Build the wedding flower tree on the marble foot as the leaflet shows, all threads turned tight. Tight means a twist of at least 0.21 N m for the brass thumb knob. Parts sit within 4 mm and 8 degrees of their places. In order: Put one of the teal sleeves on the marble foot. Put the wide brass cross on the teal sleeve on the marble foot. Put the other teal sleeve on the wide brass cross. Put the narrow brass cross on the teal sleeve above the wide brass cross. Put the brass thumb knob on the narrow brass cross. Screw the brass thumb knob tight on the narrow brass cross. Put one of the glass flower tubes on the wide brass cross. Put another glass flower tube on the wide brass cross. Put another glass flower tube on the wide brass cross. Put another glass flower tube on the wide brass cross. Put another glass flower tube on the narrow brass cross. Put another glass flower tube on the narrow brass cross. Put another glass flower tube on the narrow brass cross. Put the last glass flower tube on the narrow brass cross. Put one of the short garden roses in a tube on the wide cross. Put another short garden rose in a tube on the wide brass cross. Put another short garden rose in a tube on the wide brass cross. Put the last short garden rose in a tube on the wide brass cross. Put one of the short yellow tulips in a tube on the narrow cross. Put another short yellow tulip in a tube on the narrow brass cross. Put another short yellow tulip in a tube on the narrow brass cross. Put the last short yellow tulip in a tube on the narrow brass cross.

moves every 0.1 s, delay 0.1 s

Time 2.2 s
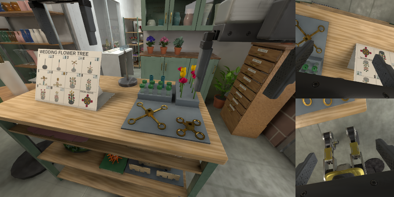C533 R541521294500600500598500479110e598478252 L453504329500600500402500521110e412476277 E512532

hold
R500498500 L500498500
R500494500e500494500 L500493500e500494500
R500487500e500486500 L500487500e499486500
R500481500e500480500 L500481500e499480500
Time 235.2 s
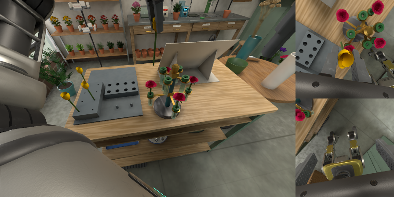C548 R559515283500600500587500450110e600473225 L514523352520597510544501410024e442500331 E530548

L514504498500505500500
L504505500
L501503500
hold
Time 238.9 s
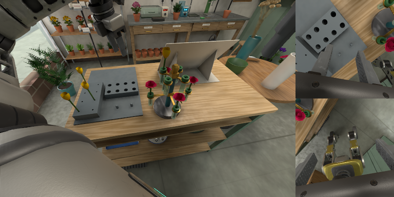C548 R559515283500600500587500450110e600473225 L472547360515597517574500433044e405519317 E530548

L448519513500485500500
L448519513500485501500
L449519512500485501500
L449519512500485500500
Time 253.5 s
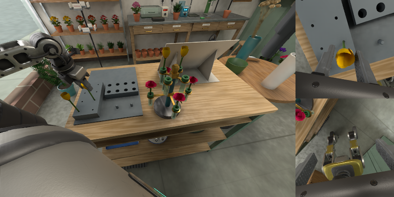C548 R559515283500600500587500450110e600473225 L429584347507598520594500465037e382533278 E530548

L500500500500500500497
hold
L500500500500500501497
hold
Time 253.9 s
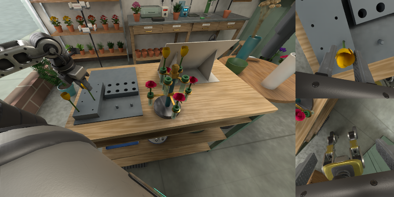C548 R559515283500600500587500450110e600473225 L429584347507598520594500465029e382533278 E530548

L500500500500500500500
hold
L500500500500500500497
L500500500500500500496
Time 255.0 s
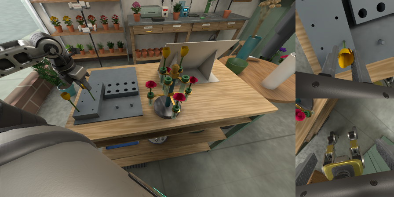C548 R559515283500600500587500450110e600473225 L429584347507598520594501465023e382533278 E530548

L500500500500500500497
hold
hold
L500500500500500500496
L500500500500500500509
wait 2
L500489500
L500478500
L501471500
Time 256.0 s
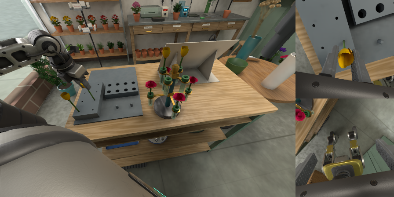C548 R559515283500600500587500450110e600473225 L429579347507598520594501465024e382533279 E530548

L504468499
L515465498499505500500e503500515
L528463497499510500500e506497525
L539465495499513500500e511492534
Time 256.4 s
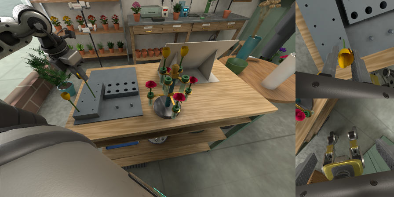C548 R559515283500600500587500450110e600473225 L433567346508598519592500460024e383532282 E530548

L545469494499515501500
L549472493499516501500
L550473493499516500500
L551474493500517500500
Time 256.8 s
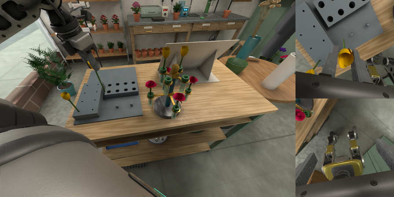C548 R559515283500600500587500450110e600473225 L455552343511598515579501439024e391525302 E530548

L551475493500517500500
L551476493499517500500
L551476493499517500500e535477533
L551476493499517500500e538474529
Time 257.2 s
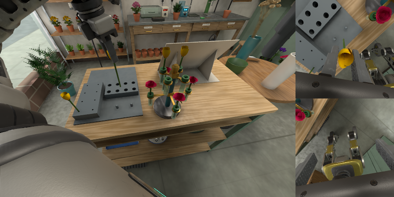C548 R559515283500600500587500450110e600473225 L477541340514598511561501421024e406516318 E530548

L551475493500517500500
L551476493500517500500
L550476493500517500500
L550476493499517500500
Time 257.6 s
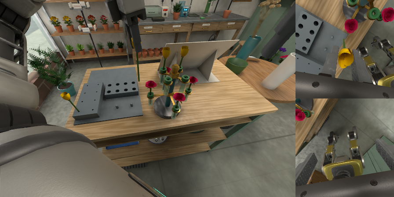C548 R559515283500600500587500450110e600473225 L499531337515599507539501408024e425506328 E530548

L550477493500517500500
L547482493500516500500
L541488494500514500500
L527498496500509500500
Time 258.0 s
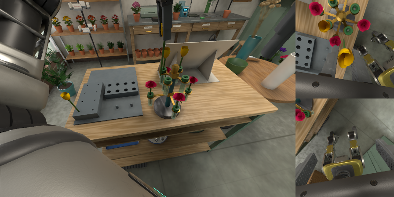C548 R559515283500600500587500450110e600473225 L518523334515599503517500401024e445500332 E530548

L514505498500505500500
L505505500
hold
hold
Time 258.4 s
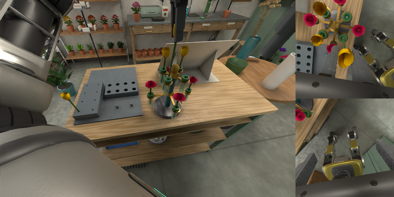C548 R559515283500600500587500450110e600473225 L522524334515599502512500401024e448500332 E530548

hold
L499506500
L498511500e495502500
L499515500
L500516500
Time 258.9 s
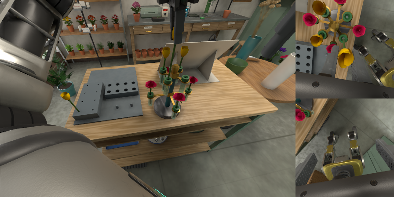C548 R559515283500600500586500450110e600473225 L522527334515599502512500401024e447501332 E530548

L500523500
L500529500
L500531500
L500528500
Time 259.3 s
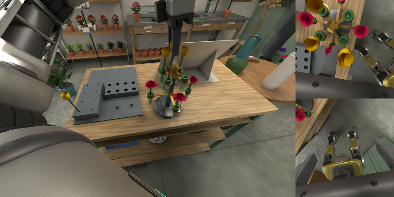C548 R559515283500600500587500450110e600473225 L522538334515599502512500401024e445506334 E530548

L499521500
L500513500
L500505500
hold
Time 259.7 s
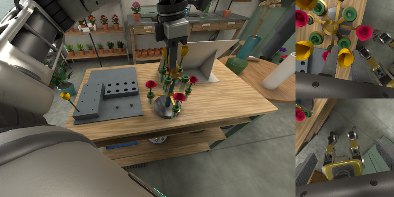C548 R559515283500600500587500450110e600473225 L522545334515599502512500401024e444509334 E530548

hold
L500500500500500500520
hold
hold
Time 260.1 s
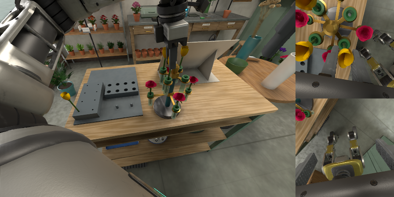C548 R559515283500600500587500450110e600473225 L522545334515599502512500401044e444509334 E530548

hold
L499494500
L497482499
L489473499
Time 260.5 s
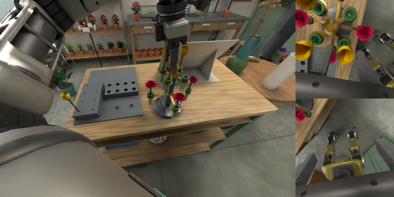C548 R559515283500600500587500450110e600473225 L521542334515599502512500401044e444508334 E530548

L477470498501500499500
L463480498501500498500
L452497497500499497500
L447510497500499496500e442517482
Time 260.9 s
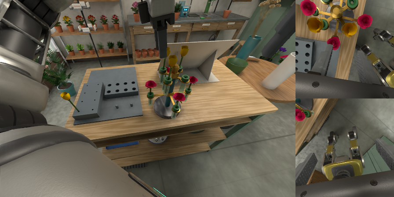C548 R559515283500600500587500450110e600473225 L507534333518598503513501401044e430508331 E530548

L446516497500499496500e440519475
L447516497500500496500
L447516497500500497500
L447516497500499497500
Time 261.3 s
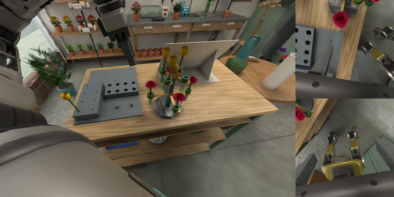C548 R559515283500600500587500450110e600473225 L484541331525597504514500401044e406517318 E530548

L446516497500499496500
L446515497501499496500
L446515497501499497500
L447516497500499497500
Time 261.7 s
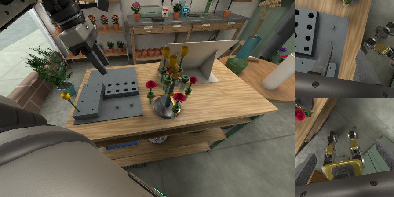C548 R559515283500600500587500450110e600473225 L464547330530595505515501401044e391525302 E530548

L447516497500499497500e481522446
L446516497501499497500
L446516497501500496500
L446516497500500496500
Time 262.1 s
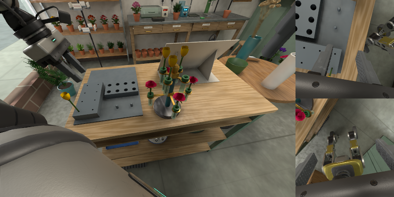C548 R559515283500600500587500450110e600473225 L439555329536593507516501401044e382535272 E530548

L447517497500499497500e498505458
L451521498501499497500
L457527498501500498500
L468530498500500499500
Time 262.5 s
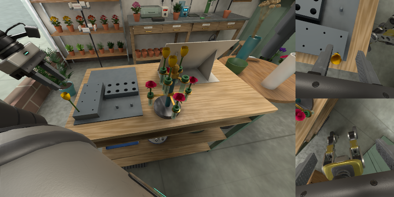C548 R559515283500600500587500450110e600473225 L418564328541591507517500401044e382538257 E530548

L481528499500500499500
L492519500
L498508500
hold
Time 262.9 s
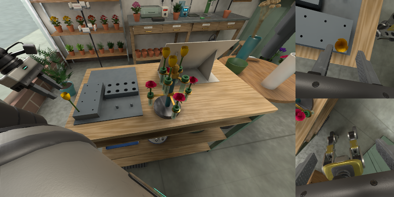C548 R559515283500600500587500450110e600473225 L412572327542591507517500401044e382539254 E530548

hold
hold
L503509503
L506518506e500504502
L508522506e501507504
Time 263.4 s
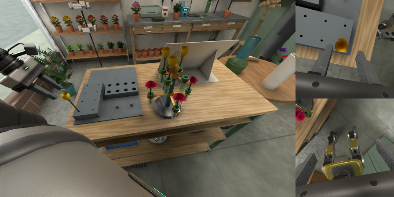C548 R559515283500600500587500450110e600473225 L413575328542591507517500401044e382540254 E530548

L509521504500500500497
L507517502500500500496
L504510501
L502504501500500500497
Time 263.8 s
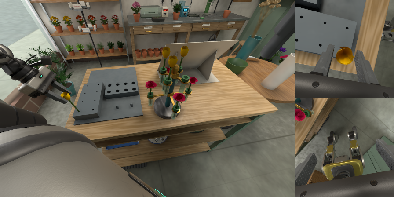C548 R559516283500600500587500450110e600473225 L416583330542591507517500401040e382541255 E530548

hold
hold
L500500500500500500497
hold
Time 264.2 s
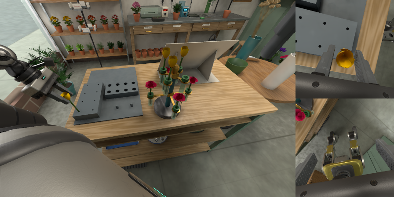C548 R559516283500600500587500450110e600473225 L417584330542591507517500401034e382541255 E530548

L500500500500500500497
hold
L500500500500500500497
hold
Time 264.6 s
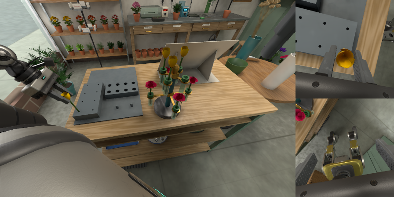C548 R559516283500600500587500450110e600473225 L417584330542591507517500401031e382541255 E530548

L500500500500500500497
hold
hold
hold
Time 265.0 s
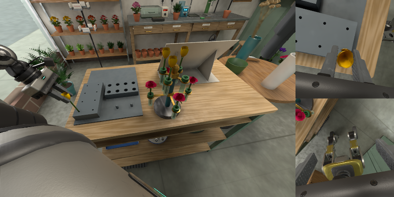C548 R559516283500600500587500450110e600473225 L417584330542591507517500401025e382541255 E530548

hold
hold
L500500500500500500497
L500500500500500500496
L500500500500500500509
L500500500500500500497
hold
hold
L500500500500500500496
L500500500500500500509
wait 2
L500489500
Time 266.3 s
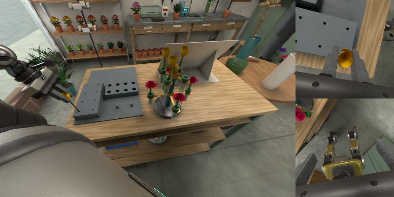C548 R559516283500600500587500450110e600473225 L417584330542591507517500401023e382541255 E530548

L500479500
L500472500
L501469499e499498506
L505463498e499498510
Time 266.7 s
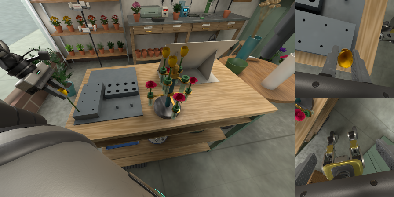C548 R559516283500600500587500450110e600473225 L417574330541591507517500401023e382540257 E530548

L512457498
L522456496
L531459494e497484514
L538463493500501501500e498482519
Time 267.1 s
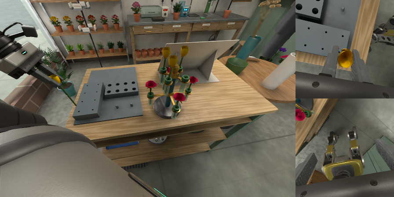C548 R559515283500600500587500450110e600473225 L423556328541591507517500401023e381535262 E530548

L543467493
L546472492
L547475491
L548477491
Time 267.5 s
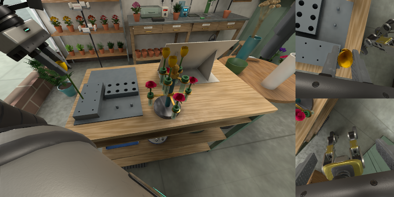C548 R559516283500600500587500450110e600473225 L442543325540591507516501401023e381530275 E530548

L548478491
L549478491500501500500
L549478491
L549478492
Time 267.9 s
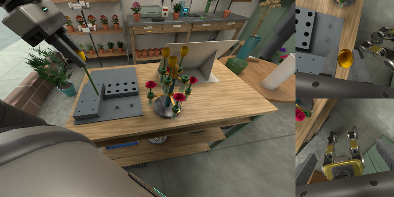C548 R559516283500600500587500450110e600473225 L463533321540592507515501401023e389524297 E530548

L549478492
L549477491499501500500e543479551
L549477492
L549477495
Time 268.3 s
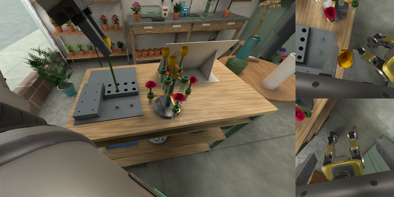C548 R559515283500600500586500450110e600473225 L483524317539592506514500401023e407515319 E530548

L550478498
L549478503
L548478508500501500500
L547478513
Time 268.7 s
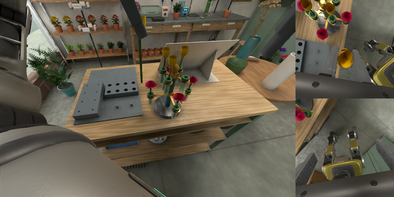C548 R559515283500600500587500450110e600473225 L504514317539592506514500401023e429505330 E530548

L547478517
L545478522e541480502
L543480525e537480498
L542487528501501500500e536485497
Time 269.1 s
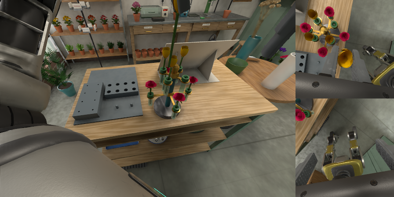C548 R558516283500600500587500450110e600473225 L524505325538592505514500401023e448497331 E530548

L540497529
L531518524
L520538517
L510545510
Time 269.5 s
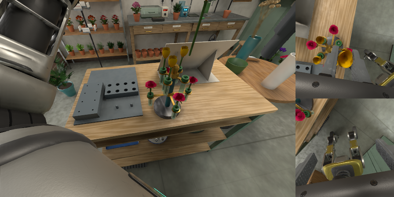C548 R559516283500600500587500450110e600473225 L539508335538592505513500401023e458499332 E530548

L504541505
L501529502
L500518500
L500508500
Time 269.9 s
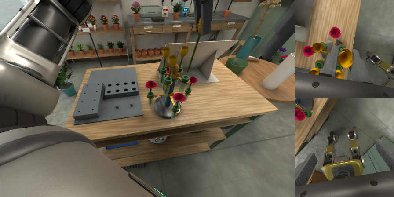C548 R559516283500600500587500450110e600473225 L541522337539592505513501401023e456505334 E530548

hold
hold
L499505500
L498511500
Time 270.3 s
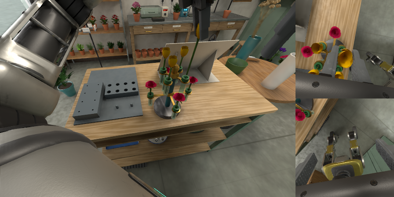C548 R559516283500600500587500450110e600473225 L541525337539592505513501401023e455506335 E530548

L499515500
L500517500
L500523500500501500500
L500529500
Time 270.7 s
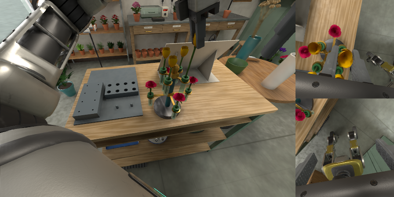C548 R559516283500600500587500450110e600473225 L541533337539592505512501401023e453511336 E530548

L500530500
L500528500
L500520499
L500512499
